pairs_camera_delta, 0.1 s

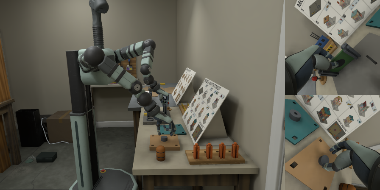R 112 186 1042, 3 97 23, 100 -2 -7, 44, tips 13 11 105, 20 67 106, 5 67 105, -8 33 56. L 149 66 1444, 6 97 22, -100 6 0, 0, tips 13 -33 105, 14 -47 105, 6 -37 60, -8 -34 53. Base. Camera 1267, -4 -98 -22

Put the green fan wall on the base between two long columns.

R: position x=+0 y=+0 z=+0 grip=+1 thumb thumb_x=+0 thumb_y=+0 thumb_z=+0 index index_x=+0 index_y=+0 index_z=+0 middle middle_x=+0 middle_y=+1 middle_z=+0 ring ring_x=+0 ring_y=+0 ring_z=+0 | L: position x=+0 y=+0 z=-1 grip=+1 thumb thumb_x=+0 thumb_y=+1 thumb_z=+0 index index_x=+0 index_y=-1 index_z=+0 middle middle_x=+0 middle_y=+0 middle_z=+0 ring ring_x=+0 ring_y=+0 ring_z=+0 | base forward=+0 left=+0 turn_left=+0.0
